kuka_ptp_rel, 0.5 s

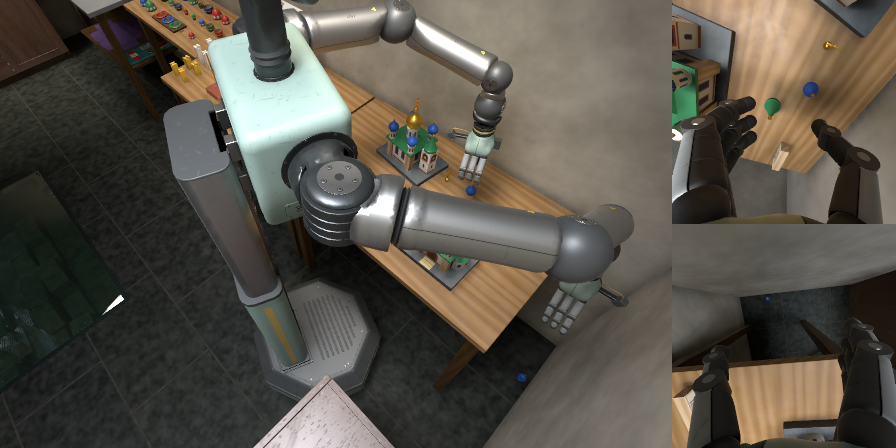R joints 86 37 -125 64 -57 1 -79, 622 -421 916, 8 -19 -98, -93 -36 -1, 126, tips 0 -76 145, 23 74 147, 0 74 147, -23 74 147. L joints 85 10 -105 65 -68 2 6, 610 33 977, 3 -8 -100, 78 63 -3, 64, tips 0 42 145, 23 -40 147, 0 -40 147, -23 -40 147. Torso joints 894. Base. Camera -33 -574 1865, 16 54 -82, 93 -36 -5

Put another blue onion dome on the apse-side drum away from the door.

R: PTP_REL {A1 0.04, A2 0.10, A3 0.01, A4 0.15, A5 0.01, A6 -0.07, A7 0.03}
L: PTP_REL {A1 -10.45, A2 -5.07, A3 3.05, A4 -21.46, A5 6.51, A6 -5.60, A7 19.73}
L: GRIP(64.9)
